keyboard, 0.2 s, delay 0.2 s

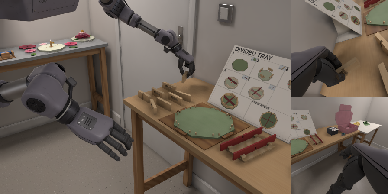R -104 430 632, 21 86 46, 91 0 -41, 96, tips 15 -12 123, 26 105 124, 5 106 125, -16 106 122, -40 102 103. L 213 541 1398, 1 100 1, -93 0 36, 8, tips 15 -35 124, 21 -59 125, 5 -59 125, -12 -41 57, -27 -38 53. Base. Camera 610, -1 43 90, 100 1 0

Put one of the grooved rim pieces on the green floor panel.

L> d12 r1 s55 e4 x8
